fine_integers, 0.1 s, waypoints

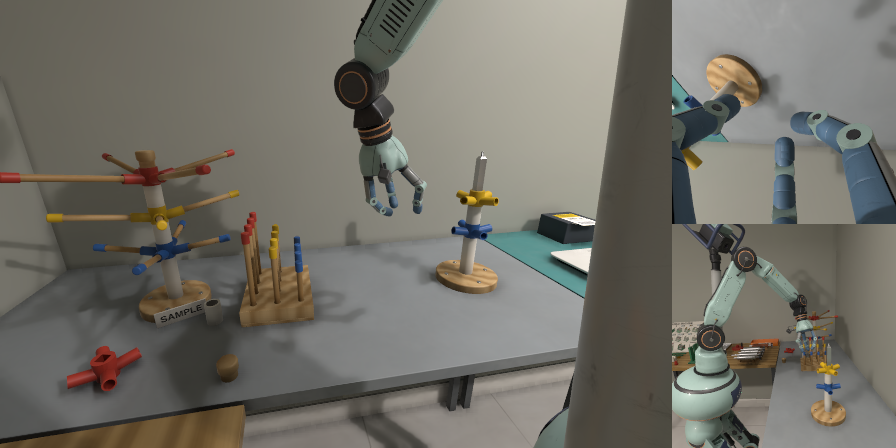R 443 110 230, 18 -34 -92, 73 67 -10, 37, tips 0 -49 147, 14 7 147, -13 8 147. Base. Camera -135 335 401, 93 -16 -33, -18 -98 -2
44296,11016,22971,11081,25883,-3482,3707,0,-4881,14673,1358,732,14699,-1298,821,14665,0,0,0

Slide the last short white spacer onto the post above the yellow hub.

43469,14568,22094,10097,26184,-3374,3701,0,-4904,14687,1345,735,14702,-1350,835,14659,24,-28,-2
